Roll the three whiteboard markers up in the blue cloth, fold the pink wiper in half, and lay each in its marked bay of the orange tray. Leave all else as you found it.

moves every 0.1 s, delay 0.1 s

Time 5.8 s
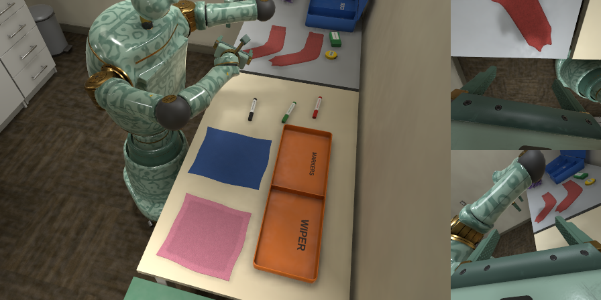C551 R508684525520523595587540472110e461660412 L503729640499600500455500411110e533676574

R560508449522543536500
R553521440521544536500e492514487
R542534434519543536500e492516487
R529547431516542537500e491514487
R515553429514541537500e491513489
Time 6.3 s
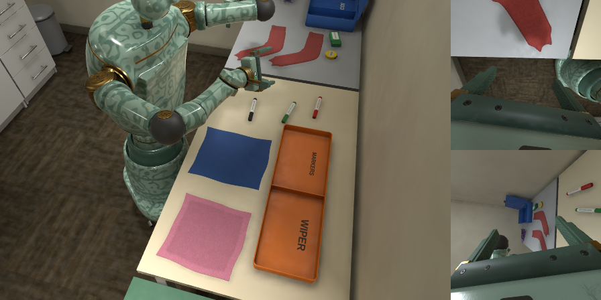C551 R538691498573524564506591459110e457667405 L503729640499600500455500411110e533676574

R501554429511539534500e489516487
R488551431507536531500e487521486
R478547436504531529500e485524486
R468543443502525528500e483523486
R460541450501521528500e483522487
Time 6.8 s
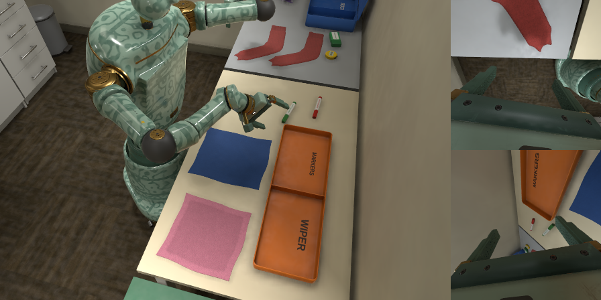C551 R538719460574565518434575498110e450677397 L503729640499600500455500411110e533676574

R456537457500517528500e483520489
R454531464500513526500e484518491
R453525470500510524500e484516492
R455521475500507522500e484515493
R459516479500505520500e486512495
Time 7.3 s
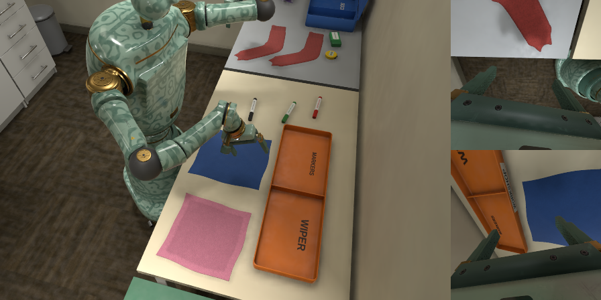C551 R515737438537593501409536522110e440688391 L503729640499600500455500411110e533676574

R463512482500503518500e488510496
R468509485500502515500e489509496
R473507488500501512500e490507496
R478504491500500509500e492505497
R483502493500500507500e494504498
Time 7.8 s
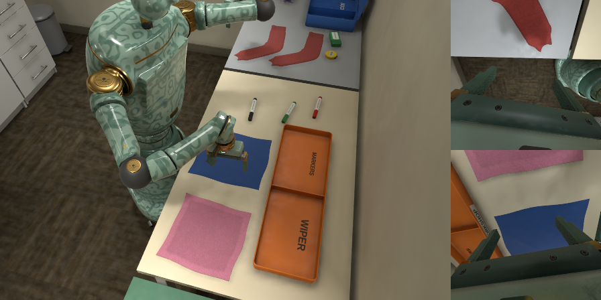C551 R497744428508600500404508527110e433694388 L503729640499600500455500411110e533676574

R489501496500500505500e497503499
R494501498500500503500
R498500499
hold
hold
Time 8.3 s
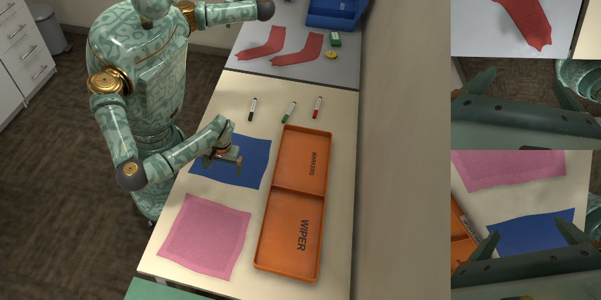C551 R492745426500600500404500527110e431695387 L503729640499600500455500411110e533676574

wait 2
L498498501501501500500
L496497503502503501500
L495495505503505502500
L493493507504506503500
L491491508505507504500
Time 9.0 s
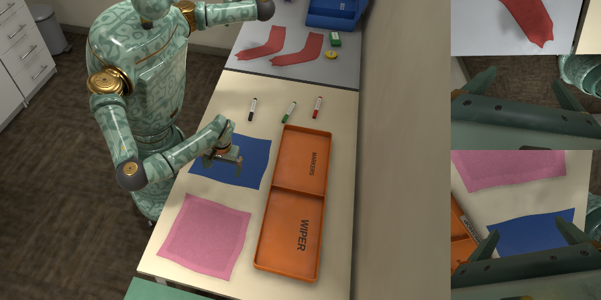C551 R492745426500600500404500527110e432695388 L502728642497600504451502413110e533676574

L489489509507509506500e500507497
L488487510507511507500e501509495
L487485510507513508500e500508498
L486483511508515510500e500509496
L485482510508516512500e500510495
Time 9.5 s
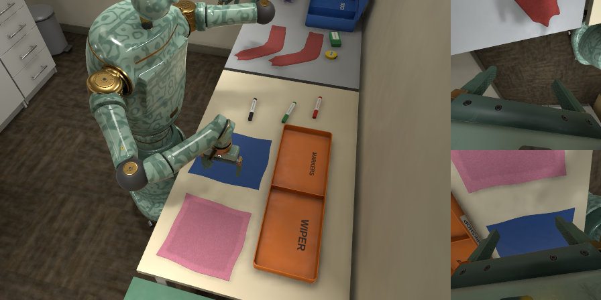C551 R492745426500600500404500527110e431695388 L495721647487598518433504425110e533679573

L484481508506517515500e500512495
L484481506503519519500e500516494
L485483502500521523500e499520492
L486488496495521527500e498525490
L487495490489520532500e496530489
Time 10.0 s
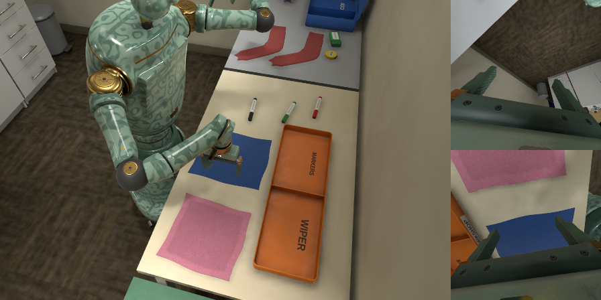C551 R492745426500600500404500527110e431695388 L487711649463588531413480454110e533686570

L487502486483517534500e494533488
L487506483480513534500e492533490
L488507481479508533500e491533490
L489507480479504534500e489533491
L489506481479502535500e486533491
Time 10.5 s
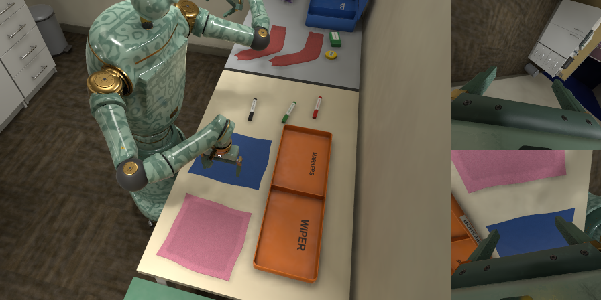C551 R492745426500600500404500527110e432695388 L481712641422560518438421494110e529704564

L489504482480500536500e483534492
L490501483481498538500e481535493
L494496485483497540500e478536495
L498491488487496541500e475537497
L503484491492495543500e471537500
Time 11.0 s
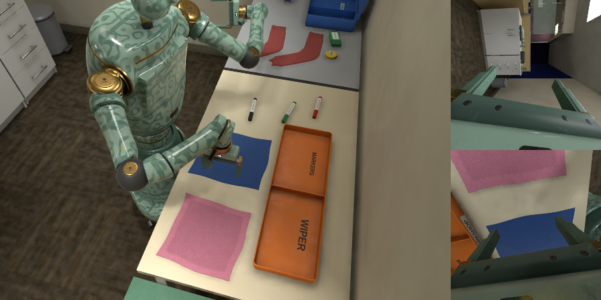C551 R492745426500600500404500527110e431695388 L477713631400497505504404528110e520723559

L512474494498496546500e466538505
L524462494507498546500e461537510
L536452488517501544500e459534517
L549445476525505542500e459530523
L559445458532509539500e459525527
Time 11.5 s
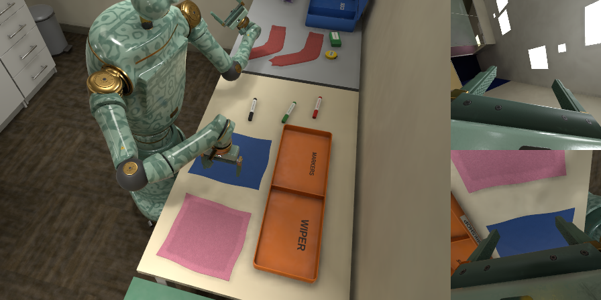C551 R492745426500600500404500527110e431695388 L491694626436424494574436521110e500743562

L562455439537515536500e460520530
L558472422541521535500e460515531
L549491409543529537500e461511531
L535508404543537539500e464507531
L519519407540540540500e470503530
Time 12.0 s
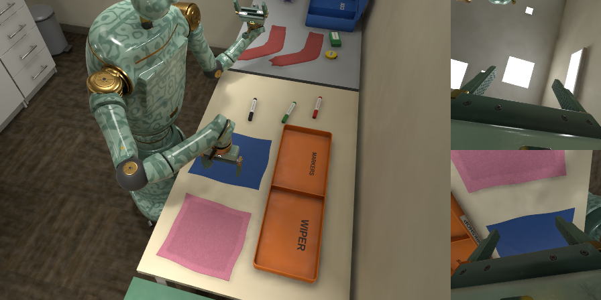C551 R492745426500600500404500527110e431695388 L521679587482417446592505461110e479753577

L506523415536540540500e477500527
L495524421533538539500e485497525
L487522423532536536500
L481519423532533532500
L476514425530528525500e520485526
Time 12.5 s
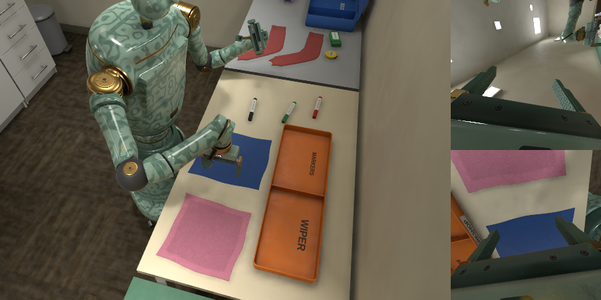C551 R492745426500600500404500527110e432695388 L522692543480450415519583447110e468753590

L474508431527522514500e533479526
L474505439523516505500e543474524
L475507447520511499500e546468523
L476513456520508497500e544463523
L478521466520505497500e540458523
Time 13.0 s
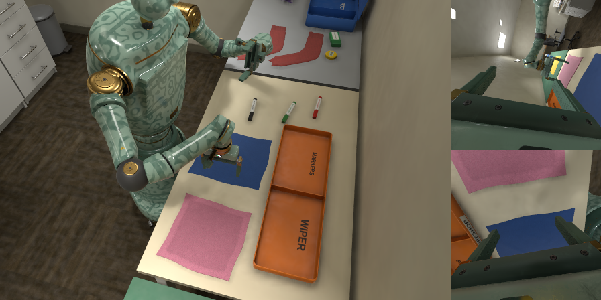C551 R492745426500600500404500527110e432695388 L510698509458485411492599487110e486742602

L481528476520502498500e534455523
L486534485521499498500e528453524
L492537495520496499500e522451524
L499536502518492501500e515450524
L508526505513487505500e510452522
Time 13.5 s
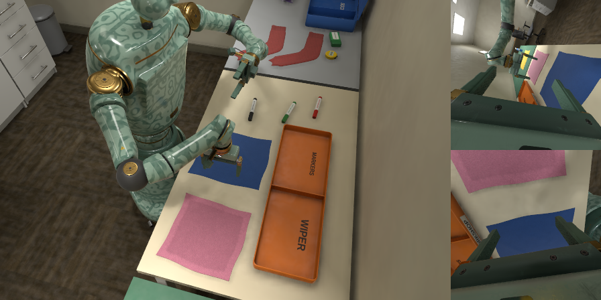C551 R492745426500600500404500527110e432695388 L503716499458518411493597523110e502719615

L521507501505480510500e506459517
L533488493496475514500e504473509
L542477488491474515500e504487502
L546475487490474516500e506495496
L547479489491474516500e506499494
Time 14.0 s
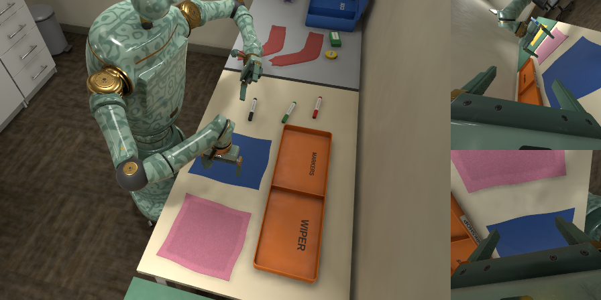C551 R492745426500600500404500527110e431695388 L519714497492511401463592513110e506701621

L547486493494475516500e507500493
L545494497497476517500e507502493
L542502500500477517500e507502492
L537510503504478516500e507501492
L531516506506480516500e507501492
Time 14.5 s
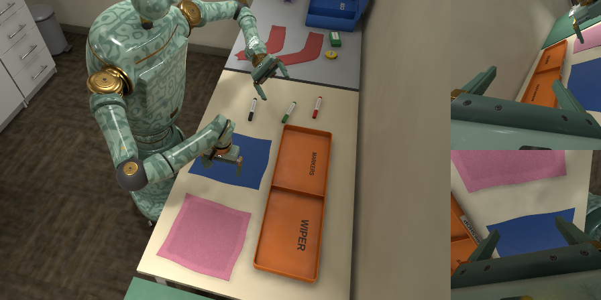C551 R492745426500600500404500527110e432695388 L544711495534509406437576485110e510701618

L525523508509482517500e507501492
L519527510511484516500
L512529512513486516500
L506530513515488515500
L500531513516491515500
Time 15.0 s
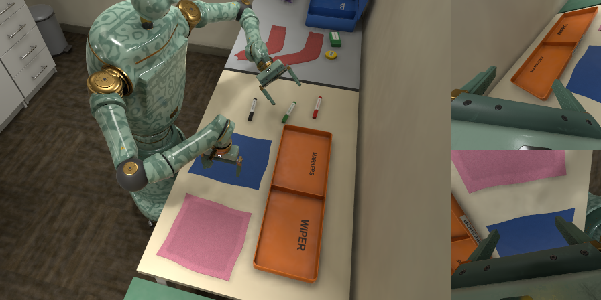C551 R492745426500600500404500527110e432695388 L555725501553540425422558476110e513701614

L495530515517493515500e506500492
L491527516517495514500
L487525516517497513500
L485523516517499513500
L483520517517500512500
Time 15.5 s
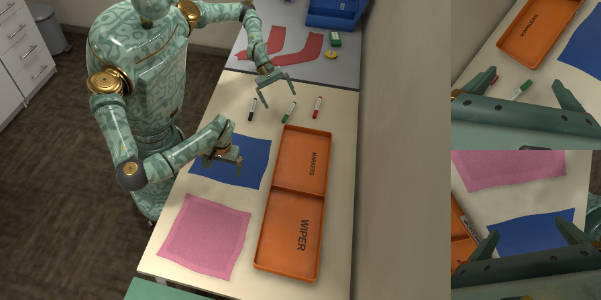C551 R492745426500600500404500527110e431695388 L550741509545573448411542483110e517700610

L481516517516501511500
L481513516515503511500
L481511516514504510500
L482508516514504509500e504499494
L482506515513505509500e503500494
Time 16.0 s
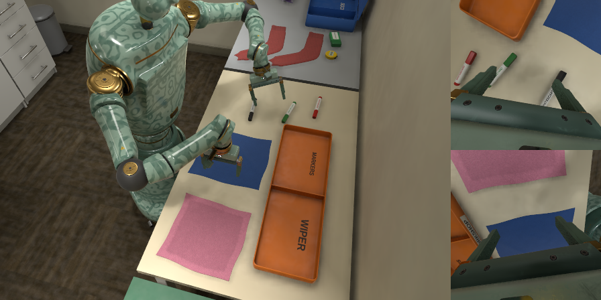C551 R492745426500600500404500527110e431695388 L540749518526592470404526497110e519697607

L483504514511505508500e503499495
L484503513510505507500e503498495
L486502512510505507500e504497495
L488500511509505506500e504496495
L489499510507505505500e502499497
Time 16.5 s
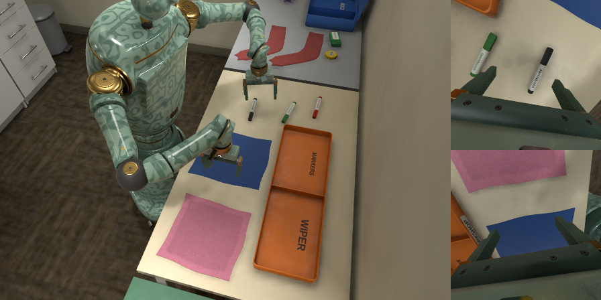C551 R492745426500600500404500527110e431695388 L532751525510599488401512511110e521697604

L491498509506505505500
L492499508506504504500
L493499506505504503500
L494499505504503503500
L496499504503502502500
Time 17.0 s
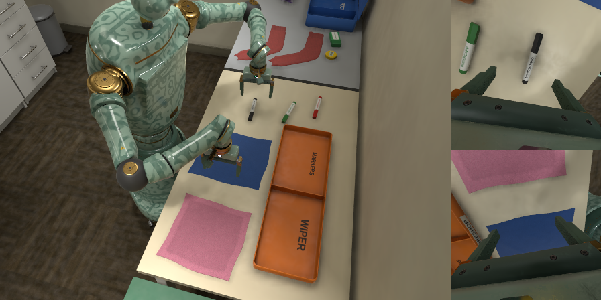C551 R492745426500600500404500527110e431695388 L527750529502600498402502520110e522695603

L497499503
L498499501501501501500
L499499501
L500499500500500500500
hold
